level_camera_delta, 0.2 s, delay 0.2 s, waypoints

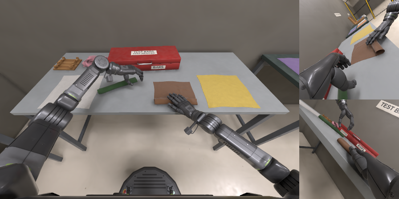R 160 573 383, -25 88 41, -46 -48 75, 30, tips 55 104 74, 27 144 96, 4 153 102, -18 145 98, -40 123 85. L -81 459 524, 33 94 12, -88 35 -32, 50, tips 15 -14 124, 21 -79 125, 4 -80 125, -13 -80 122, -27 -82 109. Base. Head 0 49. Camera 1395, 0 77 64, 100 0 0

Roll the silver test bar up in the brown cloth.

R500502526500498500499t501500500i500500500m500500500l500500500 L500500500500500500499t500500500i500500500m500500500r500500500l500500500 B500500500
